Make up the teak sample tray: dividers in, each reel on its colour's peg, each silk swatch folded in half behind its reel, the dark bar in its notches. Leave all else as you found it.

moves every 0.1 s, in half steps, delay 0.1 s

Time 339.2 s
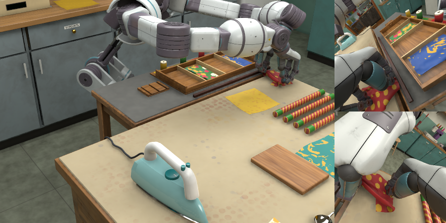C531 R626697650501600500587499550000t521554654i531564655m506558653e503629586 L606694671500600499584501555000t522449652i530432654m506436652e607671786

R500490500
R500488500
R500488500
R500490500
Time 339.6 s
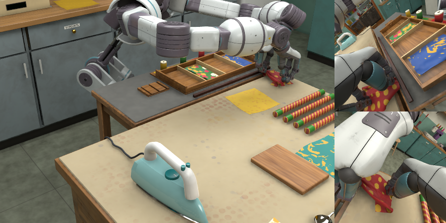C531 R626695650501600500587499550000t521554654i531564655m506558653e503628586 L606694671500600499584501555000t522449652i530432654m506437652e607671786

R502494501
R502496501
Rt500498499i499500499m500506501
hold
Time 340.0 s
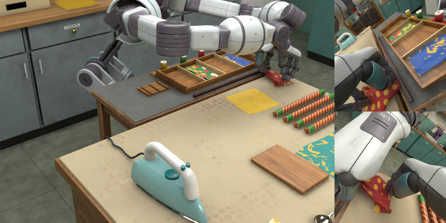C531 R626694650501600500587499550000t521554654i531564655m506558653e503628586 L606694671500600499584501555000t522449652i530432654m506437652e607671786

Rt500498500
Rt501508498i499494498m500501500
Rt502510497i499493498m500498499
Rt501502499i499498499m499500500
